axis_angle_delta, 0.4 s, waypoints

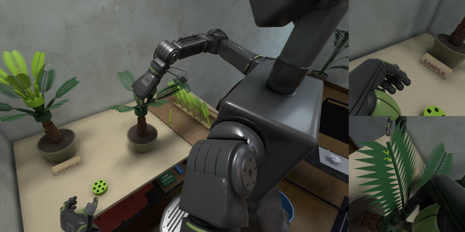R 425 20 317, 26 -20 -95, 11 98 -17, 1, tips 15 35 124, 17 56 126, 7 45 63, -10 43 56, -22 42 51. L 393 375 87, 52 -63 -58, -77 -64 0, 58, tips 15 -11 124, 21 -83 126, 4 -83 125, -13 -84 122, -28 -85 109. Base. Camera 28 416 745, 40 -64 -66, -80 -60 9

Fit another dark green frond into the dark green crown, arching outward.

right position: 0.3 -0.1 -0.6; rotation: 0.14 -0.77 0.62 0.1; gripper: 0.0; thumb: 0.2 1.5 -0.5; index: 0.2 -1.5 -0.6; middle: 0.0 0.0 0.0; ring: 0.0 0.0 -0.1; little: 0.1 -0.1 0.1
left position: 0.0 -0.1 0.0; rotation: -0.64 -0.52 -0.57 0.7; gripper: 5.8; thumb: 0.0 0.0 0.0; index: 0.0 0.0 0.0; middle: -0.1 -0.1 0.0; ring: 0.0 0.0 0.0; little: 0.0 -0.1 0.0
base: 0.0 0.0 0.0
